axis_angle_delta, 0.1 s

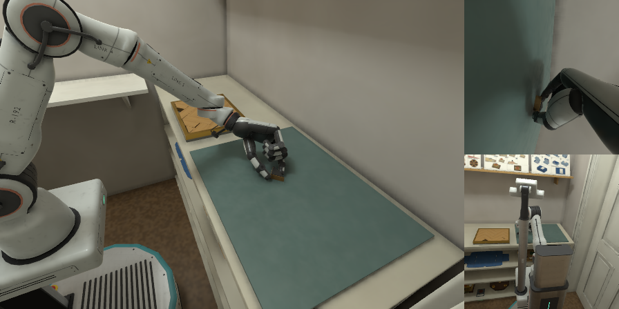R 715 -76 867, -1 -82 -57, 100 -1 0, 13, tips 22 43 177, 22 93 178, 9 62 105, -14 57 94, -30 55 84. Base. Camera 398 -493 1326, 31 73 -61, 92 -39 0

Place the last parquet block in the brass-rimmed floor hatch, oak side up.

position: 0.0 0.0 0.1; rotation: 1.00 0.05 0.00 1.0; gripper: 0.0; thumb: 0.0 0.7 -0.2; index: 0.0 -0.6 -0.2; middle: 0.0 0.0 -0.5; ring: 0.0 0.0 -0.3; little: 0.1 0.0 -0.4
base: 0.0 0.0 0.0
